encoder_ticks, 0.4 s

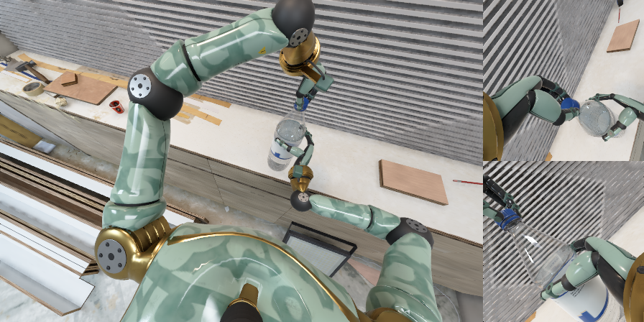R joints 67 33 81 121 -30 79 8, 466 -13 1092, 65 76 1, 76 -65 1, 80, tips 13 -7 104, 19 86 105, 4 85 106. L joints 124 12 86 67 101 73 -149, 469 -8 1215, 0 0 -100, -88 47 0, 21, tips 21 -23 104, 20 -57 106, 5 -55 105. Torso joints 762. Camera 119 22 1485, 46 17 -87, 34 -94 0
2815,2421,2970,3420,1708,2948,2139,80,13,-7,104,19,86,105,4,85,106,3454,2183,3032,2813,3196,2878,348,21,21,-23,104,20,-57,106,5,-55,105,762

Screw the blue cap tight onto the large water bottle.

2818,2421,2971,3424,1713,2950,2136,66,11,37,103,17,56,107,4,63,104,3453,2183,3036,2812,3201,2880,340,6,8,-58,86,17,-35,98,5,-39,97,762
